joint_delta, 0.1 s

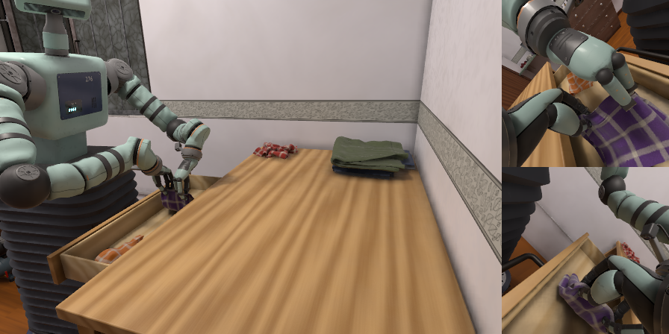R joints 45 40 -62 117 70 -61 10, 352 -3 769, 2 8 -100, 15 99 8, 0, tips 9 37 102, 14 48 104, 3 50 104. L joints 47 20 -43 92 90 -93 -14, 425 -14 769, 1 8 -100, 14 99 8, 0, tips 8 -40 102, 17 -47 104, 3 -52 105. Torso joints 215. Base. Camera 843 -876 1160, -22 93 -31, 98 21 -4

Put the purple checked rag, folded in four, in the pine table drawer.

R473533506506506542450500t508524487i503484493m501491496 L510473483476472509507500t508477487i499518491m501511495 B500500500
